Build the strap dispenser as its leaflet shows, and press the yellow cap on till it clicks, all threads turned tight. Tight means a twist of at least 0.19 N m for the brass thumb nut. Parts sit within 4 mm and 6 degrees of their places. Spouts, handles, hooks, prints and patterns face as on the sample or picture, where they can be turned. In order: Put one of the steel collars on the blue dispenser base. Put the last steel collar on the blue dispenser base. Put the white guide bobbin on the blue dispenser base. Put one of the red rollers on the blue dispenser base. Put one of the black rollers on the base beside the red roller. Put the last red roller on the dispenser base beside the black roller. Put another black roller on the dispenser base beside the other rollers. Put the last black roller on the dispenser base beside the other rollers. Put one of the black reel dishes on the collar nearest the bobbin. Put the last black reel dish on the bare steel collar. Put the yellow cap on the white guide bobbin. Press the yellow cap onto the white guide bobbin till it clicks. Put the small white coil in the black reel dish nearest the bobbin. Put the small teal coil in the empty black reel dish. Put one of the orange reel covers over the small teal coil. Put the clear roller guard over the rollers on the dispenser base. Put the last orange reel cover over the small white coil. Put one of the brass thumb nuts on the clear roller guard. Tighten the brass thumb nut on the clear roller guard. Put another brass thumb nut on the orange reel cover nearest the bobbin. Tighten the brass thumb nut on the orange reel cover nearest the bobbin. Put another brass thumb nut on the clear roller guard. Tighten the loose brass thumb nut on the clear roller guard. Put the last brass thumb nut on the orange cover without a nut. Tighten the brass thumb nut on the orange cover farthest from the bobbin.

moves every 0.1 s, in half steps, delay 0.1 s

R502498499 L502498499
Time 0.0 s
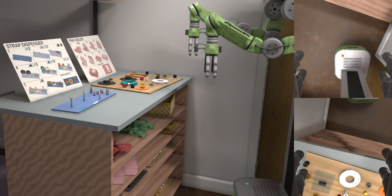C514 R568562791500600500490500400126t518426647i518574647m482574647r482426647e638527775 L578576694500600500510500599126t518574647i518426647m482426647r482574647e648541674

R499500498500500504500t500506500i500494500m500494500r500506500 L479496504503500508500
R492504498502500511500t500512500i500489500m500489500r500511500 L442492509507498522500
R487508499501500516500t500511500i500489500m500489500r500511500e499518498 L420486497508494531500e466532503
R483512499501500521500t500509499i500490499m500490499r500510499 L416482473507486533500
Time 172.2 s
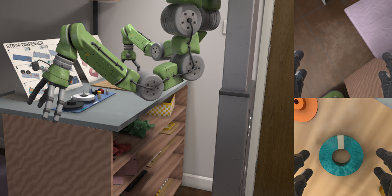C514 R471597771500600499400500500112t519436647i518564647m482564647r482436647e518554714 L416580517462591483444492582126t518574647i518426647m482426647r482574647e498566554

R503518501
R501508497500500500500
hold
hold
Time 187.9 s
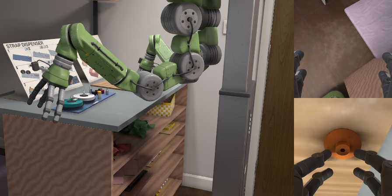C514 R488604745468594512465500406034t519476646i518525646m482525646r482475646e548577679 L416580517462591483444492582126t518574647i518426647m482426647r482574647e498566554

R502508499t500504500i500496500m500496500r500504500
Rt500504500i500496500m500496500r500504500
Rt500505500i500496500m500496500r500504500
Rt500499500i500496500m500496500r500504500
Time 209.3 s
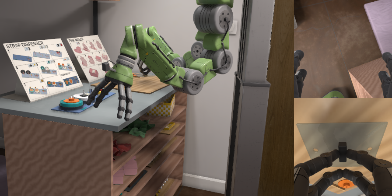C514 R492594794485594532410500457007t519488646i518512646m482505643r482494643e547574726 L467580524467591474425492566126t518574647i518426647m482426647r482574647e537566580

R469498451500464500500
R467496452500462500500
R469496451499464498500
R469496451498464501500
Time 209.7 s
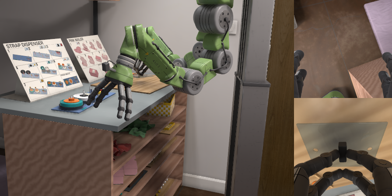C514 R484594783478594526425501434007t519488646i518512646m482505643r482494643e547574722 L467580524467591474425492566126t518574647i518426647m482426647r482574647e537566580

R469498451498462501500
R469498448500462500500
R469496448500464500500
R469496451498464501500
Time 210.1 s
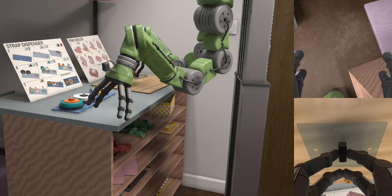C514 R476593772471594519447501415007t519488646i518512646m482505643r482494643e546575719 L467580524467591474425492566126t518574647i518426647m482426647r482574647e537566580

R469496451498464501500
R471496450500464500500
R471496450500462500500
R471496450498462501500
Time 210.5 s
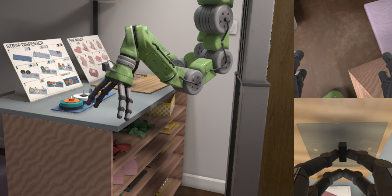C514 R469593761467594510473501404007t519488646i518512646m482505643r482494643e544574718 L467580524467591474425492566126t518574647i518426647m482426647r482574647e537566580

R471496450498464501500
R472496449500464500500
R473496451500464500500
R472496449498462501500
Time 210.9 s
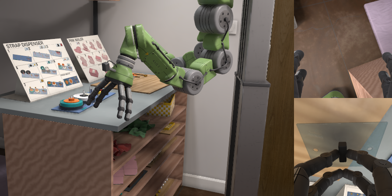C514 R462593749466594500500501400007t519488646i518512646m482505643r482494643e541572716 L467580524467591474425492566126t518574647i518426647m482426647r482574647e537566580

R471496450498462501500
R472496452500464500500
R473496451500464500500t500509496i500485493m500493496r500507497
R473496451498464501500t500505499i500491497m500499500r500501500
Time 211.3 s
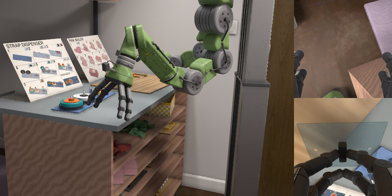C514 R455592738468594491529500404007t519488646i518512646m482505643r482494643e536570715 L467580524467591474425492566126t518574647i518426647m482426647r482574647e537566580

R473496451498464501500t500505498m500499499
R473496451500464500500
R473496451501464502500i500491496
R475496450499462503500
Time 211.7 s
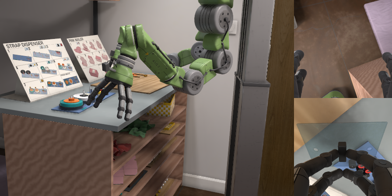C514 R448592727471594482554500416009t519487646i518512646m482506644r482493644e531567714 L467580524467591474425492566126t518574647i518426647m482426647r482574647e537566580

R475496450498464501500
R474496452500464500500
R474496452500464500500
R474496452498464501500t500507497i500490496m500496498r500503498
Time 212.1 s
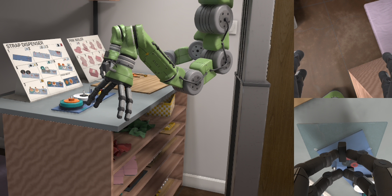C514 R442591716478594474575500434009t519487646i518512646m482506643r482493644e524562712 L467580524467591474425492566126t518574647i518426647m482426647r482574647e537566580

R474496452498464501500
R474496452500464500500t500509497i500488495m500494498r500506498
R478496457501466502500t500510496i500486494m500492497r500508497
R481498462499470503500t500512495i500484493m500490496r500510496
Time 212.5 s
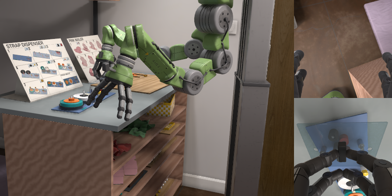C514 R436591705486594469590500457008t519487646i518512646m482506643r482493643e517557710 L467580524467591474425492566126t518574647i518426647m482426647r482574647e537566580

R485504469498476501500t500510496i500486494m500492497r500507497
R490508478500484500500t500506497i500492496m500498499r500501499
R496514490501492502500
R502518499t500506498r500502499
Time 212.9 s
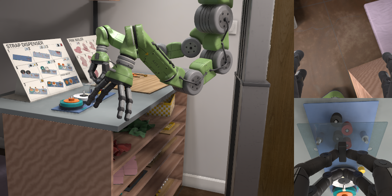C514 R433593700490594468595500470008t519487646i518512645m482506644r482492644e513555708 L467580524467591474425492566126t518574647i518426647m482426647r482574647e537566580

R503512501i500491497
hold
hold
hold
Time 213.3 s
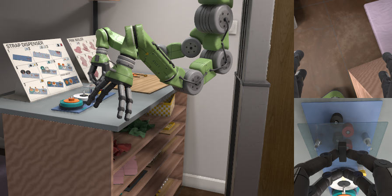C514 R433595700489594467595500470009t519487646i518512646m482506644r482492644e514556708 L467580524467591474425492566126t518574647i518426647m482426647r482574647e537566580

hold
R504498502
R503498505
hold
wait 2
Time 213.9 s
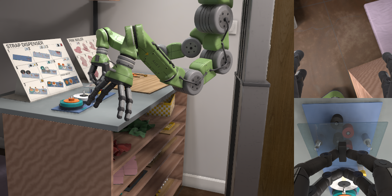C514 R433595700489594467595500470009t519487646i518512646m482506644r482492644e514556708 L467580524467591474425492566126t518574647i518426647m482426647r482574647e537566580

R503500501
R506500501500502504500
R506502501
R504502502
R501504502501500502500
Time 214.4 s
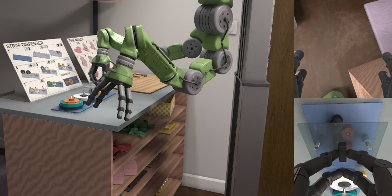C514 R434596701487594468595502469009t519487646i518512646m482506644r482492644e515558708 L467580524467591474425492566126t518574647i518426647m482426647r482574647e537566580

R501508502
R503508501
R503508501
R503510501
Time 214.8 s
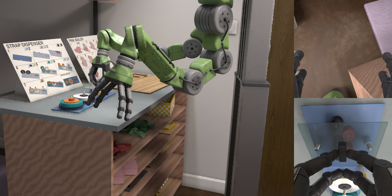C514 R433597701487594468595503469009t519487646i518512646m482506644r482492644e515559708 L467580524467591474425492566126t518574647i518426647m482426647r482574647e537566580

R503510501
R503508501t500503499i500496499m500499500r500501500
Rt500500499i500499500m500499500r500501500
R503500501t500499500i500501500m500501500r500499500
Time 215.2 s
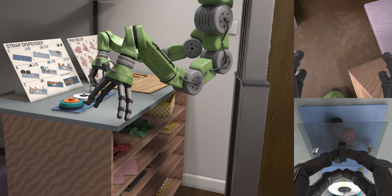C514 R433600701487594468595503469009t519487647i518512646m482506644r482492644e516560708 L467580524467591474425492566126t518574647i518426647m482426647r482574647e537566580

Rt500498500i500502500m500502500r500498500
Rt500498500i500503500m500503500r500497500
Rt500497500i500503500m500503500r500497500
Rt500496500i500505500m500508501r500494501
Ri500506501m500509502r500494502
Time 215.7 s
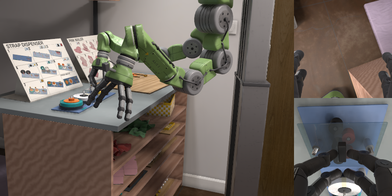C514 R433600701487594468595503469016t519483647i518515646m482509644r482489644e516560708 L467580524467591474425492566126t518574647i518426647m482426647r482574647e537566580

Ri500506501m500508502r500494502
R504490502i500506501
R503474505498502501500m500503501r500497501
R506462520498510501500t500495500i500506500m500507501r500493501
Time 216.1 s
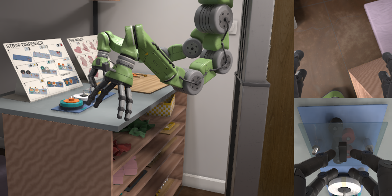C514 R434598701486594468595503469025t519481647i518521647m482518646r482483646e516559708 L467580524467591474425492566126t518574647i518426647m482426647r482574647e537566580

R512460545497520499500t500493500m500508500r500491500
R515468561497528499500t500494500m500507500r500493500
R516484570497534499500
R516498573497536499500
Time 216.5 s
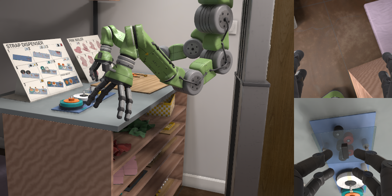C514 R436591711481593469588503453036t519474647i518526647m482525646r482474646e519559713 L467580524467591474425492566126t518574647i518426647m482426647r482574647e537566580

R516500573497536502500
R517502572498534501500
R517502572498534501500
R517500572498536501500
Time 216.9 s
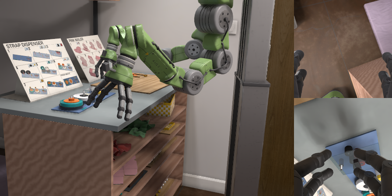C514 R439591727472592474572502431037t519474647i518526647m482526647r482474646e524562718 L467580524467591474425492566126t518574647i518426647m482426647r482574647e537566580

R517500572498536501500
R517500572498534501500
R517502572498534501500
R517502572498534501500
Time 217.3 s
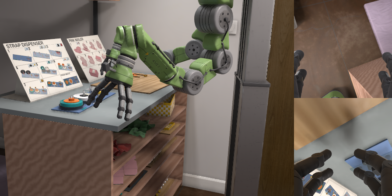C514 R443591743465592480551501414037t519474647i518527647m482526647r482474646e527565723 L467580524467591474425492566126t518574647i518426647m482426647r482574647e537566580

R517500572499536503500
R517498572499536503500
R519500571500534500500
R519500571501534502500
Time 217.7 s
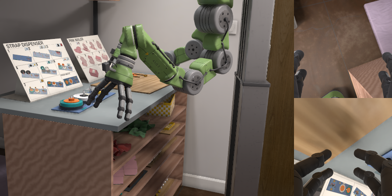C514 R446592759460591489526500404037t519474647i518527647m482526647r482474646e530566727 L467580524467591474425492566126t518574647i518426647m482426647r482574647e537566580

R518500574499536503500
R518500574499536503500
R519502571501534502500
R519500571501534502500
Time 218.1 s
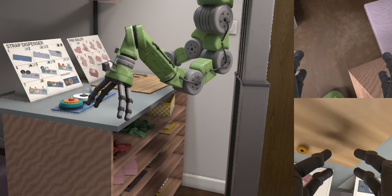C514 R450592776457590500500500400037t519474647i518527647m482526647r482474646e532566731 L467580524467591474425492566126t518574647i518426647m482426647r482574647e537566580

R519500571501536502500
R519500571501536502500
R521500570501536502500
R521498570501534502500
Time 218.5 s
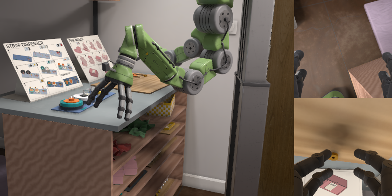C514 R454593792458590511473500404037t519474647i518527647m482526647r482474646e533565736 L467580524467591474425492566126t518574647i518426647m482426647r482574647e537566580

R522500571501534502500
R522500571501536502500
R521500570501536502500
R518500569501536502500
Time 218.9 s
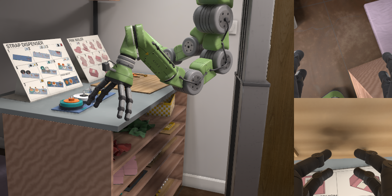C514 R459593808462590522448499414037t519474647i518527647m482526647r482474646e533562741 L467580524467591474425492566126t518574647i518426647m482426647r482574647e537566580

R521500570501536502500
R521498570503534501500
R521498570503534501500
R520498568503536501500
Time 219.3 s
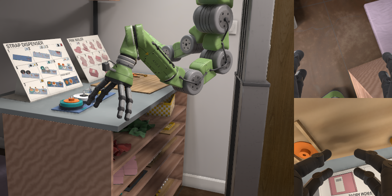C514 R464593824468589532428499431037t519474647i518527647m482526647r482474646e531557748 L467580524467591474425492566126t518574647i518426647m482426647r482574647e537566580

R522500569503536501500
R521500567503534501500
R519500564503534501500
R519502556503530501500
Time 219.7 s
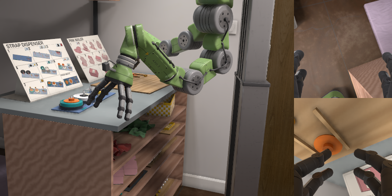C514 R468594839478589540412500453037t519474647i518527647m482526647r482474646e529549755 L467580524467591474425492566126t518574647i518426647m482426647r482574647e537566580

R517506546503524501500
R511512529501516502500
R505518511
R503516501
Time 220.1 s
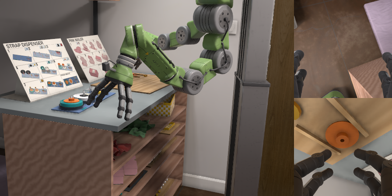C514 R471597848484588544406499467037t519474647i518527647m482526647r482474646e528544759 L467580524467591474425492566126t518574647i518426647m482426647r482574647e537566580

R501506497
hold
hold
hold
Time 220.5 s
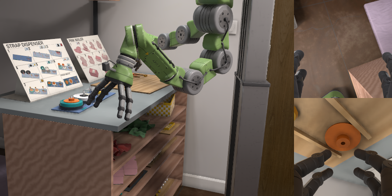C514 R471599849484588544406499467037t519474647i518527647m482526647r482474646e528544759 L467580524467591474425492566126t518574647i518426647m482426647r482574647e537566580

hold
hold
R502498496
R501498494
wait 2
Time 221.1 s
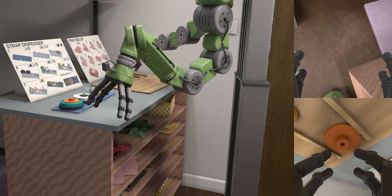C514 R471599848484588544406499467037t519474647i518527647m482526647r482474646e528545759 L467580524467591474425492566126t518574647i518426647m482426647r482574647e537566580

hold
R502504499
R502512499502500499500
R503520498
R502522499t500503500i500497500m500497500r500503500
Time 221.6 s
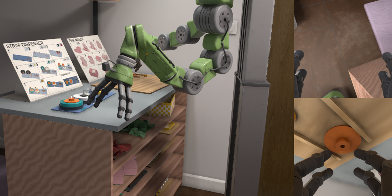C514 R471602848484588545406500467037t519474647i518527647m482526647r482474646e527545758 L467580524467591474425492566126t518574647i518426647m482426647r482574647e537566580

R502518499t500505500i500495500m500495500r500505500
R503512498t500505500i500495500
Rt500505500i500495500m500495500r500505500
Rt500505500i500495500m500495500r500505500
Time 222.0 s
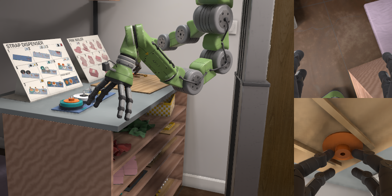C514 R471605848484588545406500467026t519479647i518522647m482522647r482479646e527545758 L467580524467591474425492566126t518574647i518426647m482426647r482574647e537566580

Rt500501500i500499500m500499500r500501500
R501500497t500506498i500492498m500492498r500508498
Rt500509497i500487496m500488496r500512496
Rt500509497i500487496m500488496r500512496
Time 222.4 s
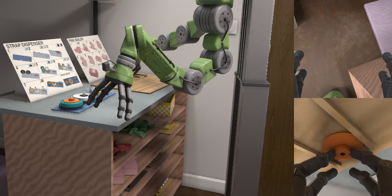C514 R471605848484588545406500467020t519482646i518518646m482514645r482487645e527545758 L467580524467591474425492566126t518574647i518426647m482426647r482574647e537566580

Ri500489497m500494498r500506498
Ri500490497m500499500r500501500
Rt500509497i500487496m500498500r500502500
Rt500511496i500485494m500496498r500504498
R502488496t500513495i500482493m500492497r500507497
R501472494t500515494i500479491m500491495r500509495
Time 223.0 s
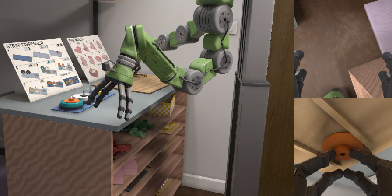C514 R471605848484588544406500467019t519483646i518518646m482507643r482493643e527546758 L467580524467591474425492566126t518574647i518426647m482426647r482574647e537566580

R494458475500494500500t500510496i500486495m500498499r500502499
R487454442500486500500t500507498i500490497m500502501r500498501
R480464413500482500500t500508497i500489496r500499500
R474476400500480500500t500510496i500486495m500498499r500502499
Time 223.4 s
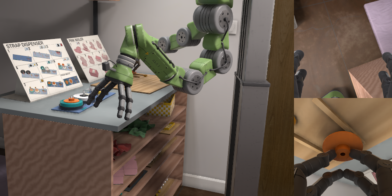C514 R469597840481588543408500461019t519482646i518518646m482507643r482493643e529554751 L467580524467591474425492566126t518574647i518426647m482426647r482574647e537566580

R472488397500476500500t500512496i500484494m500495498r500505498
R473494394500476500500t500513495i500482493m500493497r500507497
R473494394499476498500t500515494i500479491m500492496r500508496
R474492396499476498500t500516493i500477490m500490495r500510495
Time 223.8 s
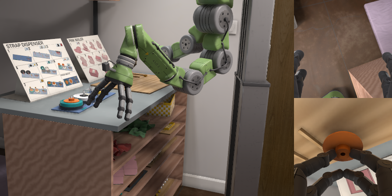C514 R462594817474588540416500446019t519483646i518518646m482506642r482494642e530563739 L467580524467591474425492566126t518574647i518426647m482426647r482574647e537566580

R474492396498476501500
R473494394498476501500
R474494396499476498500
R474492396499476498500
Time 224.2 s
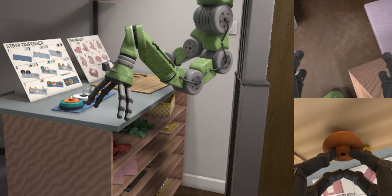C514 R455593794468588535427500431018t519483646i518518646m482506642r482494642e532569728 L467580524467591474425492566126t518574647i518426647m482426647r482574647e537566580

R473492394498476501500
R474494396498476501500
R474494396500476500500
R473494398500476500500
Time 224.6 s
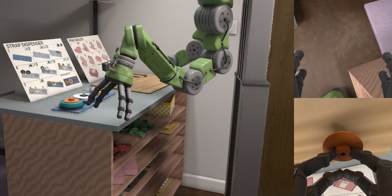C514 R449592771462588528441500420018t519483646i518518646m482506642r482494642e533572719 L467580524467591474425492566126t518574647i518426647m482426647r482574647e537566580

R475494397497476499500t500513495i500481492m500494497r500506497
R475492397498476501500t500515494i500478491m500492496r500508496
R475492397500476500500t500510496i500485494m500498499r500502499
R475494397500476500500t500508497i500487495m500500501r500500501
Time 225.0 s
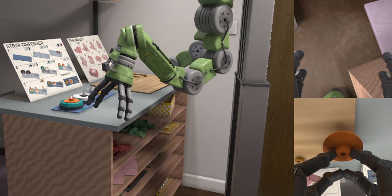C514 R442590748458588521456501410018t519483646i518518646m482506642r482494642e532572712 L467580524467591474425492566126t518574647i518426647m482426647r482574647e537566580

R475494397498476501500t500507498i500490497m500502501r500498501
R475492397497476499500
R475492397497476499500
R475492397498476501500t500508497i500488496m500499499r500501500
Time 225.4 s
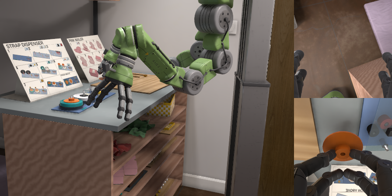C514 R435589725455588513473500404019t519483647i518518646m482508643r482492643e529572705 L467580524467591474425492566126t518574647i518426647m482426647r482574647e537566580

R476492399500476500500i500489496m500500499r500499500
R476494399500476500500
R476494399498476501500i500488496m500499500r500501500
R476492399498476501500i500489496m500501501r500501500
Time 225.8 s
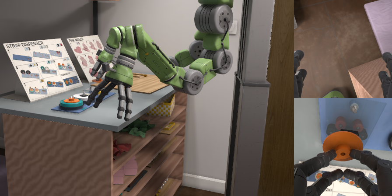C514 R429588702454588505491501400019t519483647i518518646m482508642r482492643e525570698 L467580524467591474425492566126t518574647i518426647m482426647r482574647e537566580

R476490399498476501500t500509496i500487495m500498499r500502499
R476492399498476501500t500511496i500485494m500496498r500504498
R478494405498478501500t500512495i500482493m500494497r500506497
R480494413498480501500t500514495i500480492m500492497r500508497
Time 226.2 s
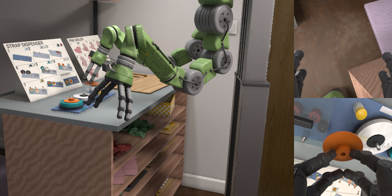C514 R423587679453588496509500400019t519483646i518518646m482507642r482493642e519566690 L467580524467591474425492566126t518574647i518426647m482426647r482574647e537566580

R484498427498482501500t500515494i500478491m500491496r500509496
R489504445498488501500t500516493i500477490m500490495r500510495
R494512468500492500500
R500518488t500513495i500481492m500494497r500506497
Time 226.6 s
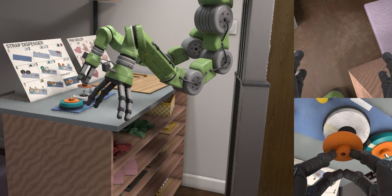C514 R419587664454588491520500402018t519483646i518518646m482506642r482494642e516563685 L467580524467591474425492566126t518574647i518426647m482426647r482574647e537566580

R503516501t500508497i500487495m500500501r500499500
Rt500507498i500490497m500503502r500498501
R502500503m500502501
R502498503498500501500
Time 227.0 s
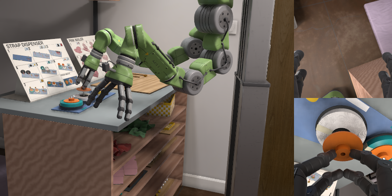C514 R419590664454588491521500402019t519483647i518518646m482508643r482492643e517564685 L467580524467591474425492566126t518574647i518426647m482426647r482574647e537566580

hold
hold
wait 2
R503500505
hold
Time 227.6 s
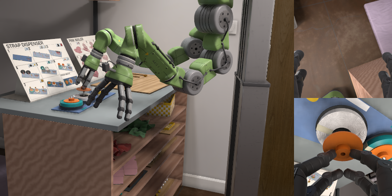C514 R419590664454588490521500402019t519483647i518518647m482508643r482492643e517564686 L467580524467591474425492566126t518574647i518426647m482426647r482574647e537566580

hold
R501498502
hold
hold
R501502502502500496500
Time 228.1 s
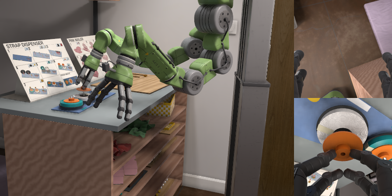C514 R418590664454588490521500402019t519483647i518518647m482508643r482492643e517564686 L467580524467591474425492566126t518574647i518426647m482426647r482574647e537566580

R500504500506500491500
R500502500
R501502502
R504506502
